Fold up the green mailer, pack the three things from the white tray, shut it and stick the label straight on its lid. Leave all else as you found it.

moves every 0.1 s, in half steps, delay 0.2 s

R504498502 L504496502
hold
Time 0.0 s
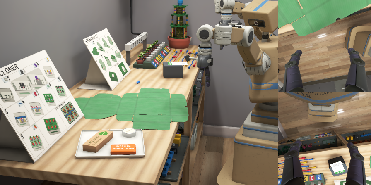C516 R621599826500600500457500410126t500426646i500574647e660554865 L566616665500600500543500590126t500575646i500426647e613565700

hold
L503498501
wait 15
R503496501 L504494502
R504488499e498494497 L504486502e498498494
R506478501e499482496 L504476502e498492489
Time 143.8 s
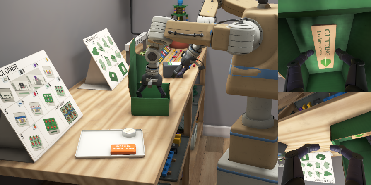C516 R542619721454584530445500416024t500480630i500520630e588525737 L511637683496599516401495510062t500539646i500461646e521546622

L502410446499500498500
L500446403
L497476379
L496496370
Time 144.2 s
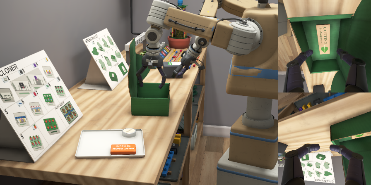C516 R543619721454584530445500416024t500480630i500520630e588525737 L511615678496599516401494510070t500544646i500458647e518532615

L499504367498500497500i500499500e477502378
L495506368498502497500e490502379
L476510376498510497500
L458514381495520496500
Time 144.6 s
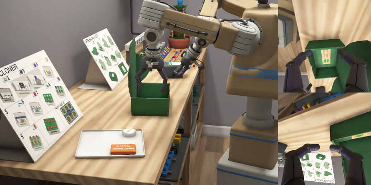C516 R542619721454584530445500416024t500480630i500520630e588525737 L510613651497599517401495510073t500545646i500456646e511530588

L440516391493526497500
L428520394492532498500
L425526401492534498500
L432532411493530500500e504512481
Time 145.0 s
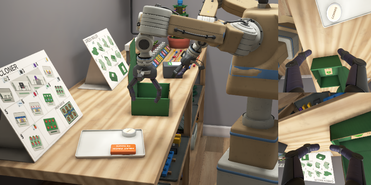C516 R542619721454584530445500416024t500480630i500520630e588525737 L501616625501599515403497523074t500545646i500455646e513533564

L459544443496520501500e499512498
L487550480e494520509
L501534497e494518509
Le497508502
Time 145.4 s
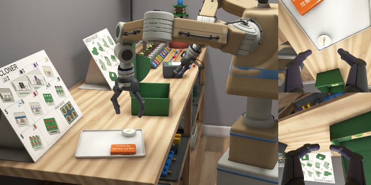C516 R542619721454584530445500416024t500480630i500520630e588525737 L488624606506599510410501543074t500545646i500455646e514536558

L503498501
hold
Lt500495500i500505500
L503504501
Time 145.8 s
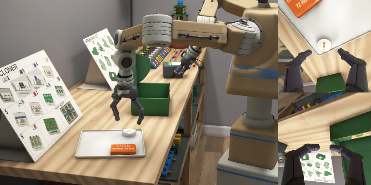C516 R542619721454584530445500416024t500480630i500520630e588525737 L488629606505599510410500543074t500545646i500455646e513538558

L503512501t500499500i500502500
L503520501t500496500i500507500
L503526501t500499500i500501500
L503530501t500496500i500506500
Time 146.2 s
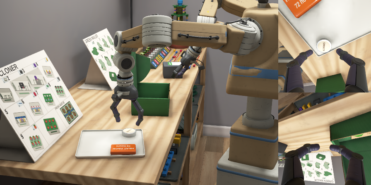C516 R542619721454584530445500416024t500480630i500520630e588525737 L487631606505599510410500543066t500541646i500459646e513539558

L503532501t500501500i500499500
L503526501t500501500
L503518501t500495500i500505500
L503508501t500495500i500505500
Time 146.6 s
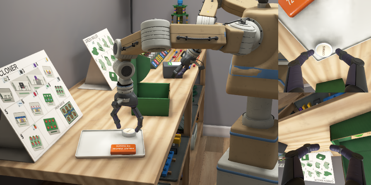C516 R542619721454584530445500416024t500480630i500520630e588525737 L487638606505599510410500543060t500539646i500463647e512543560

Lt500495500
Lt500495500i500505500
Lt500498500i500503500
Lt500495499i500508499
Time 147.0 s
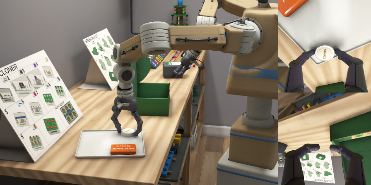C516 R542619721454584530445500416024t500480630i500520630e588525737 L487641606505599510410500543053t500535646i500466647e512545560

L503494501t500494499i500511498
L503482501
L503466501t500492499i500511498
L503442501
L507424503
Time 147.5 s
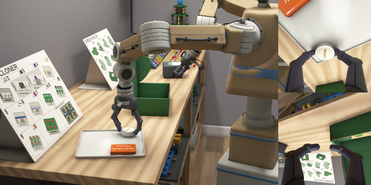C516 R542619721454584530445500416024t500480630i500520630e588525737 L487639606505599510410500543051t500534646i500467647e512544560

L517418518500494500500
L529422536500488500500
L549444561503482501500e499472523
L566462583504474502500e493480536
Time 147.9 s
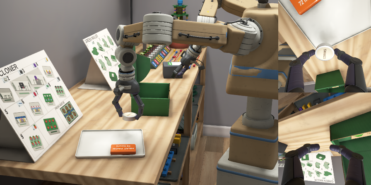C516 R542619721454584530445500416024t500480630i500520630e588525737 L489623608504599510409499540051t500534646i500467647e514537558

L573474593506470501500e489488551
L572480599504470499500e486488565
L560486602504476499500e487494584
L546490607504482499500e492494595
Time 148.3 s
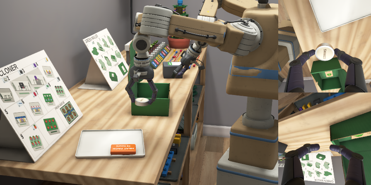C516 R542619721454584530445500416024t500480630i500520630e588525737 L502616626500599514403497522051t500534646i500467647e513532564

L526494610503488498500e499496605
L513498612e507500609
L506502612
L503502607501500502500
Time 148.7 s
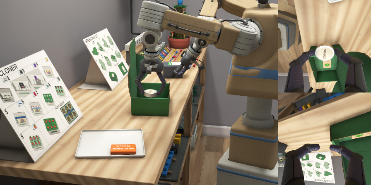C516 R542619721454584530445500416024t500480630i500520630e588525737 L510614650499599515401497510051t500534646i500467647e511531585

L502500585
L502498559
L500498529
L500498507
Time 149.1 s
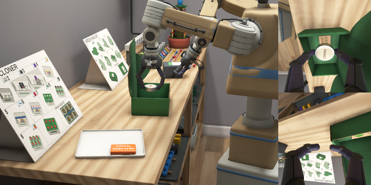C516 R542619721454584530445500416024t500480630i500520630e588525737 L510615672499599515401497510051t500534646i500467647e515532607

hold
hold
L498518497
L497540495
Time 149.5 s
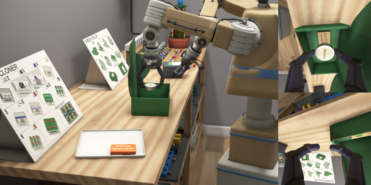C516 R542619721454584530445500416024t500480630i500520630e588525737 L510615674498599516401497510051t500534646i500467647e517532611

L498558497
L501568497
L502558499
L502542499
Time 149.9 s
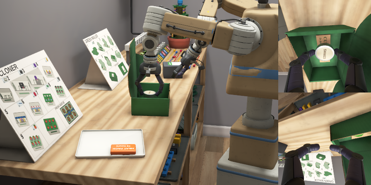C516 R542619721454584530445500416024t500480630i500520630e588525737 L509626674499599515401497510051t500534646i500467647e516537612

L503526498
L503514498t500494499i500508499
Lt500498500i500503500
L502500499t500501500i500499500
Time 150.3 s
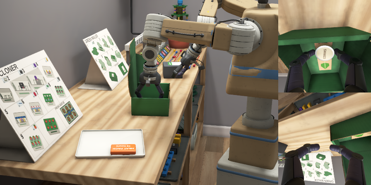C516 R542619721454584530445500416024t500480630i500520630e588525737 L509635674498599516401497510051t500534646i500467647e516544613

Lt500503500i500497500
Lt500505500i500495500
Lt500506500i500494500
Lt500503500i500496500
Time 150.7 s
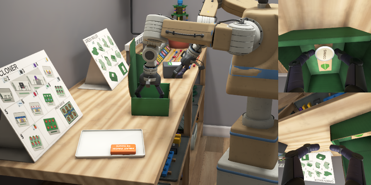C516 R542619721454584530445500416024t500480630i500520630e588525737 L509635674498599516401497510055t500536647i500465647e515545613

hold
L502492499
L502466499
L505436497
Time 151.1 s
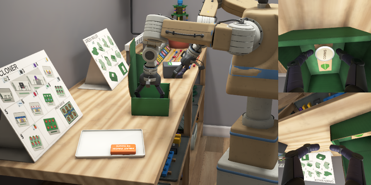C516 R542619721454584530445500416024t500480630i500520630e588525737 L509635674498599516401497510064t500540647i500460647e515545613

L515414490
L525408483e503438479
L529420478
L524446479
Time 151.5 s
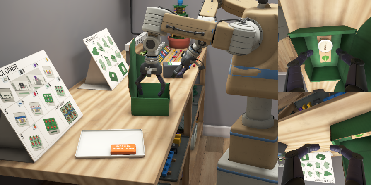C516 R542619721454584530445500416024t500480630i500520630e588525737 L511621673498599516401496510064t500540647i500460647e515538610

L515472487
hold
hold
hold
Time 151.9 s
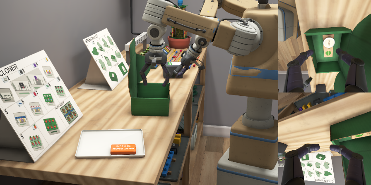C516 R542619721454584530445500416024t500480630i500520630e588525737 L515611669498599516401496510064t500540647i500460647e516529606

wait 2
L504498499
hold
L503496501
L503496501
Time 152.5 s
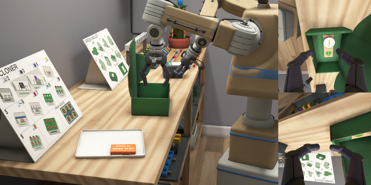C516 R542619721454584530445500416024t500480630i500520630e588525737 L515612669498599516401497510064t500540647i500460647e516529606

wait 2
Lt500502500i500498500
Lt500510502i500490502
Lt500522502i500478502
Lt500526500i500471500
Lt500521498i500476498
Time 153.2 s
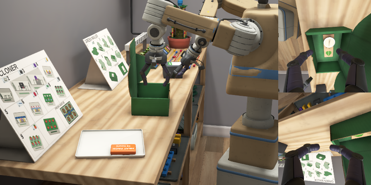C516 R542619721454584530445500416024t500480630i500520630e588525737 L515611669498599516401497510069t500543647i500457647e516529606

Lt500512498
Lt500509498
hold
Lt500502500
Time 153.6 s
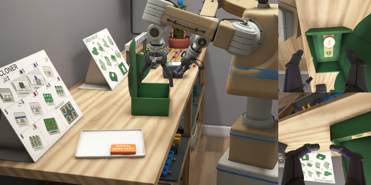C516 R542619721454584530445500416024t500480630i500520630e588525737 L515611669498599516401497510126t500571647i500428647e516529606

L499498481t500487500i500511500
L495500450
L489502420t500489499i500510499
L485502396t500493499i500510499
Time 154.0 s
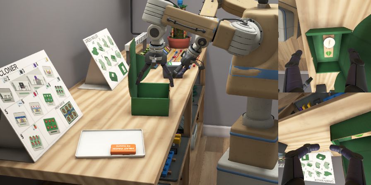C516 R542619721454584530445500416024t500480630i500520630e588525737 L515611668498599516401497510126t500573647i500429647e515529605

L483502386500504500500t500494500i500511500
L479504384498514501500t500494500i500512500
L473508385496528501500t500494500i500510500
L467508394496542501500t500493500i500504500e511506410
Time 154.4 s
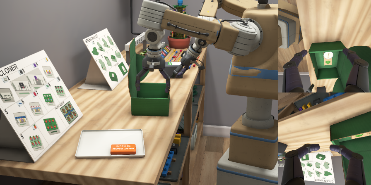C516 R542619721454584530445500416024t500480630i500520630e588525737 L511612647498599516401496511098t500559646i500444647e511530584

L462508398496554501500t500493500i500504500e515504419
L462508405495560503500t500502500e516506438
L464510411495560503500t500500501i500509500
L464510411495562503500t500497500i500501500
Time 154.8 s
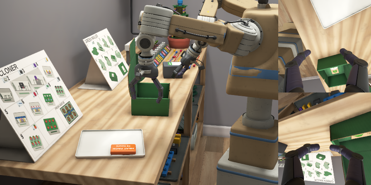C516 R542619721454584530445500416024t500480630i500520630e588525737 L504615623502599515409496540082t500550646i500453647e514532562

L463508409495562503500t500494500
L461508410493562504500t500498500i500500499
L462510412493562504500t500496500i500507500
L462510412495564503500t500499500i500498500
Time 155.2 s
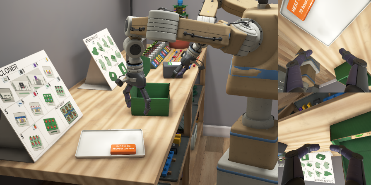C516 R542619721454584530445500416024t500480630i500520630e588525737 L496617602506599510436496577075t500548646i500456647e517534551

L464514411495562503500e507498488
L466522412495556503500i500495500
L474534426495544503500
L487544453
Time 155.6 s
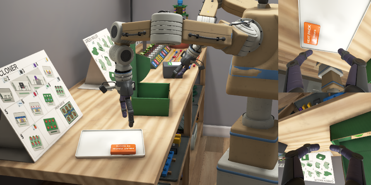C516 R542619721454584530445500416024t500480630i500520630e588525737 L487621582508600504478498597073t500546646i500457647e520535546

L497536478
L502516492499502503500
hold
hold
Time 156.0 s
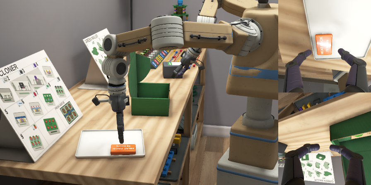C516 R542619721454584530445500416024t500480630i500520630e588525737 L483630570508600500497500600075t500546646i500455647e520538544

hold
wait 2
L502496503
L503494505
hold
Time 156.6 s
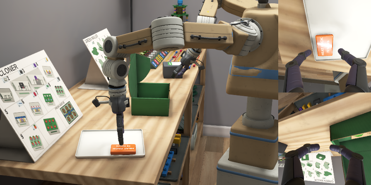C516 R542619721454584530445500416024t500480630i500520630e588525737 L483630570507600500498500600075t500546646i500455647e520539544

L503496501
hold
L503500501t500496497i500504497
L504510502t500497500i500505500
L505520504t500497497i500503497
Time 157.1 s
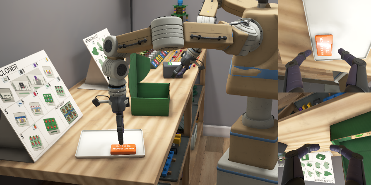C516 R542619721454584530445500416024t500480630i500520630e588525737 L483630571507600500498500600075t500546646i500455647e520539544

L505530504500502500500t500496500i500506500
L505534504t500499499i500499500
L504532502t500500499i500499499e493524507
L504528502
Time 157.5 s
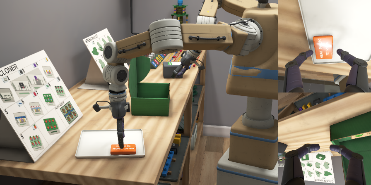C516 R542619721454584530445500416024t500480630i500520630e588525737 L483636571507600500498500600064t500541644i500461645e519541545

L503520508
L503510512t500498497i500504492
L503504512t500492492i500510487
L502504511t500490487i500505493
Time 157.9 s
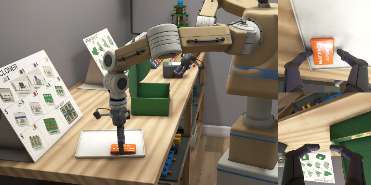C516 R542619721454584530445500416024t500480630i500520630e588525737 L483642572507600500498500600067t500542643i500458643e518545546

L502502506t500495492i500504493
L504502502t500501499i500503497
L504504502t500502502
L504504502t500499499
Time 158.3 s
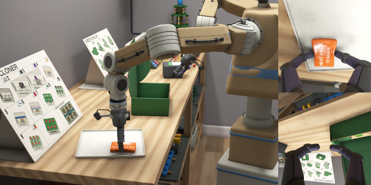C516 R542619721454584530445500416024t500480630i500520630e588525737 L483643574507600500498500600051t500533632i500466632e517545548

L503504501t500496497i500501500
L504504499t500496500i500506498
L504502499t500493499i500511496
Lt500492499i500515495
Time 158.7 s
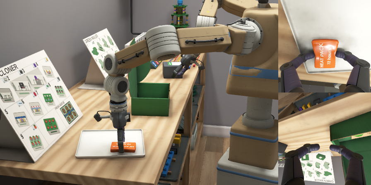C516 R542619721454584530445500416024t500480630i500520630e588525737 L483645574507600500498500600050t500534632i500468631e517546548

Lt500492497
Lt500493496i500510497
Lt500491496i500511498
hold
